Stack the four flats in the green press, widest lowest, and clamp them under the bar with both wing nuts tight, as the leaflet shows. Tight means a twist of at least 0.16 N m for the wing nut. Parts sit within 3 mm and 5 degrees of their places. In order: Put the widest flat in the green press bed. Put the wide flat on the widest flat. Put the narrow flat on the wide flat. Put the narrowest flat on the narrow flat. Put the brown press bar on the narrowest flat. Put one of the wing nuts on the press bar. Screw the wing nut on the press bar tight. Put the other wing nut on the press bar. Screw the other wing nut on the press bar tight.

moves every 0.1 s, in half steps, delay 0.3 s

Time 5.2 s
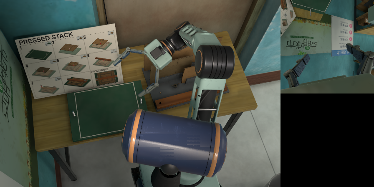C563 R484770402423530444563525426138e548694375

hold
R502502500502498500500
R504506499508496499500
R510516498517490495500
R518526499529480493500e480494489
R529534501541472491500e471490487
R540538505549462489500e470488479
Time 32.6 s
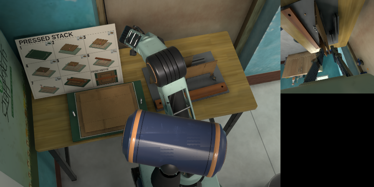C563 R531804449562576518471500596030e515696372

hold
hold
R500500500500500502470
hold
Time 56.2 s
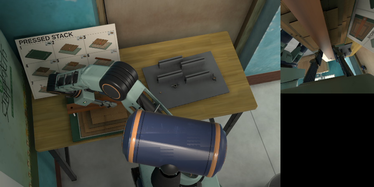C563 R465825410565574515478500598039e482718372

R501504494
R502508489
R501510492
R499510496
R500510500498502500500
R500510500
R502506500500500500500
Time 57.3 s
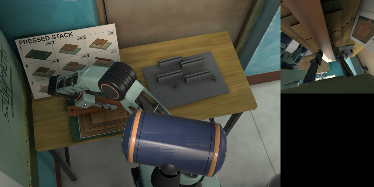C563 R466829408565574514479500598039e481719373

R500524500
R500526500
R498516500
R498508500
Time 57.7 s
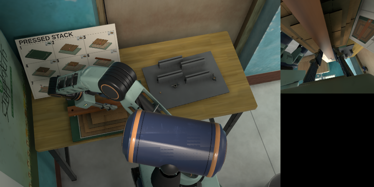C563 R466830408565574514479500598039e480719373

R500502500
hold
hold
R500500500500500500513
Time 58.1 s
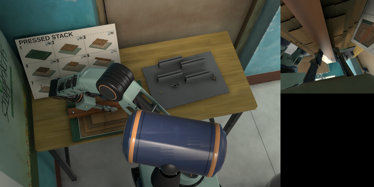C563 R465834408565574514479500598039e479722374

hold
hold
hold
R500496500
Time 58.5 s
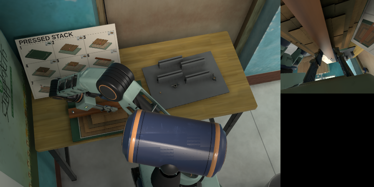C563 R466834408565574514479500598042e479722374

R500476500
R504454501
R521430506499500506500
R543418515496500511500
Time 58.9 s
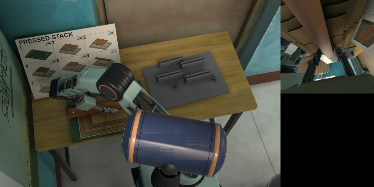C563 R466834408565574514479500598053e479722374

R574438527495498515500
R600472537495498517500
R613492539495498517500
R617498540493498518500
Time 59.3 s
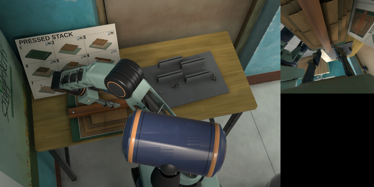C563 R470820410562577514478500598052e488710371

R615500540493498518500
R615500540495498517500
R615498538495498519500
R613498539495498519500
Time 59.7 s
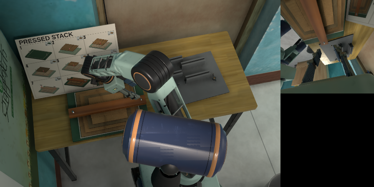C563 R493816418551585512476501597052e508697369

R615500540495498517500
R615500540495498517500
R615500540495498517500
R613500541497498517500
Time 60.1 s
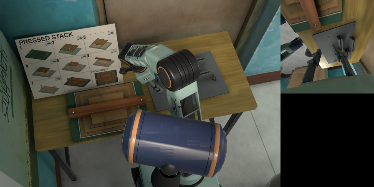C563 R518816426538592509474501597052e524691366

R615500542497498517500
R615500542497498517500
R615502540495498517500
R610506537495498517500
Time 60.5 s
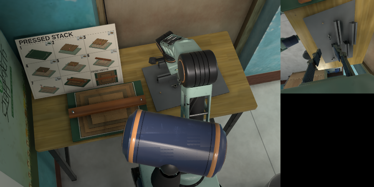C563 R543817435525597505473502596052e537690367

R599522533497496517500
R585540530499496514500
R565554523500498510500
R550558518499500506500
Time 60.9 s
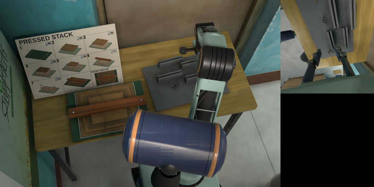C563 R568817444511599502472502596052e550694374

R531546513499500504500
R520528509501498504500
R509512503
hold
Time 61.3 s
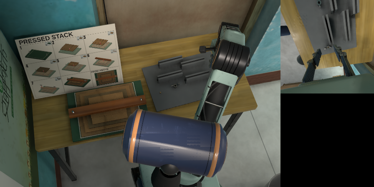C563 R583827449502600500470501595052e563702384

hold
hold
hold
hold
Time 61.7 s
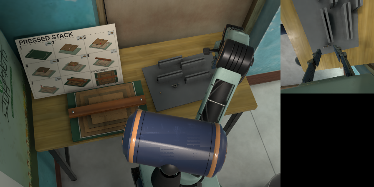C563 R585831450500600500469500595052e566705386

hold
R500512500500502500500
R500526498
R500534498
R500534498e497514519
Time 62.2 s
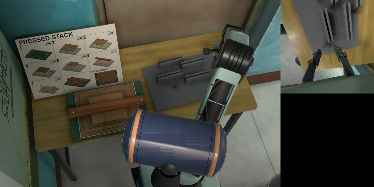C563 R585831450500600500470500595052e566705386

R500530500e495514519
R498524500e500512514
R500514500e503506506
Re500502502
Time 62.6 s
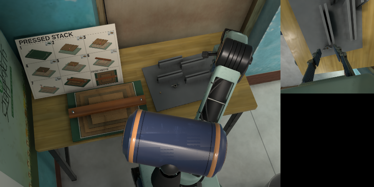C563 R585838450500600500470500595052e566708389

hold
hold
R500500500500502500460
R500500500500502500460
R500500500500500500460
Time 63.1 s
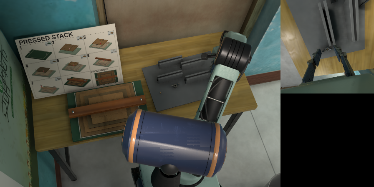C563 R585841450500600500470500595052e566709391

R500500500500498500460
R500500500500500500490
R500500500500500500490
R500488500500500500490
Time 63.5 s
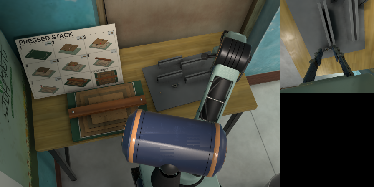C563 R585841450500600500471500596041e566709391

R500464500
R496440499500496500500
R489426496500490500500
R467420486500476500500
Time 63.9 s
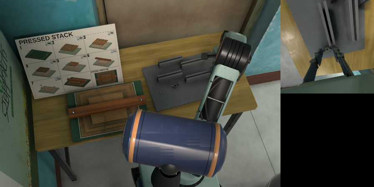C563 R585840450500600500471500596040e566709390

R438422472498458500500
R410440461498444500500
R392470452498442500500
R383490448498442500500
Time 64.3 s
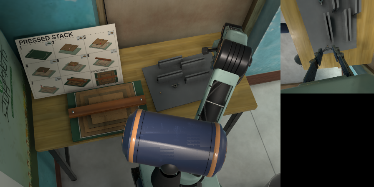C563 R582825449500600501462499593040e563701382

R379498448498442500500
R381500448498444502500
R385500447498446502500
R381500448500444502500
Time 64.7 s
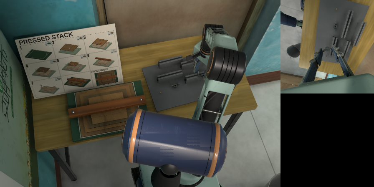C563 R560817439501600500427500569040e554692370

R383500448498444502500
R385500449498444502500
R385500449498444502500
R392504452498450502500
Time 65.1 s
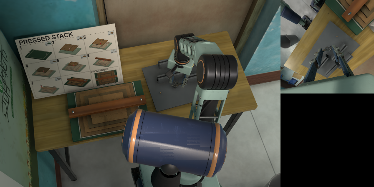C563 R534817427501600501405501533040e547688363

R407512460498460502500
R432516470500472502500
R456516479500482502500
R476512490500490500500
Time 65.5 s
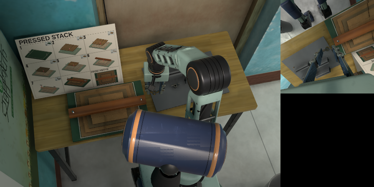C563 R510817416501600500400501492040e541687361

R491506497
R498500500
hold
hold
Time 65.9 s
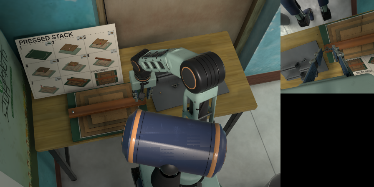C563 R499821412501600501403501477040e538688363

hold
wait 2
R498506511
R496512521
R498514521
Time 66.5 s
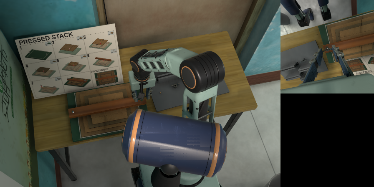C563 R499821412501600500403501477040e538688363

R498512513
R499510506
R498510502
R500510500
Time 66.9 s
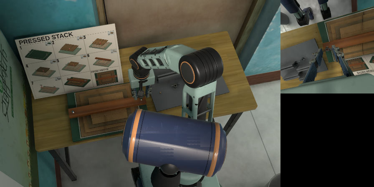C563 R499823415501600500403501477040e538690368

R500510498
R500508500
R500508500
R500508500
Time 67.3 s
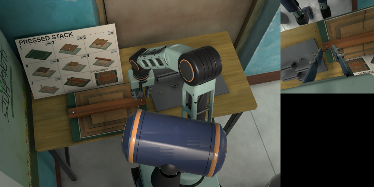C563 R498825416501600501403501477040e537691370

R500506500
hold
hold
hold
